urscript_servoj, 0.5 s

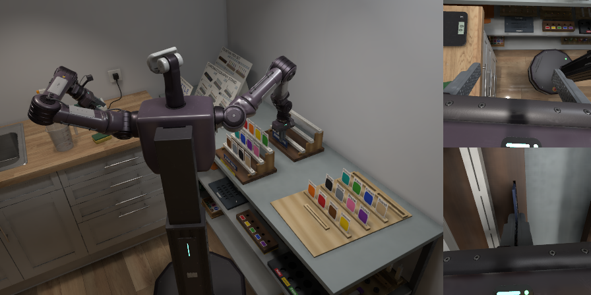R joints -42 133 -9 95 -29 26 99, 429 -499 64, 0 0 -100, -43 90 0, 2. L joints 43 131 -35 118 -54 66 50, 333 380 360, 22 -60 -77, -94 -35 0, 110. Torso joints 778. Base. Camera -1214 -172 1162, 82 0 -57, -3 -100 -5
servoj([-0.7355, 2.3219, -0.1512, 1.6562, -0.4997, 0.4562, 1.7360]) # right
rq_move(251) # right
servoj([0.7459, 2.2844, -0.6177, 2.0520, -0.9386, 1.1471, 0.8652]) # left
rq_move(0) # left
set_torso([0.778])
set_base([0.000, 0.000, 0.0000])

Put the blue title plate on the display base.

servoj([-0.7715, 2.3209, -0.1352, 1.6434, -0.4964, 0.4479, 1.7393]) # right
rq_move(255) # right
set_base([0.000, 0.000, -0.0001])
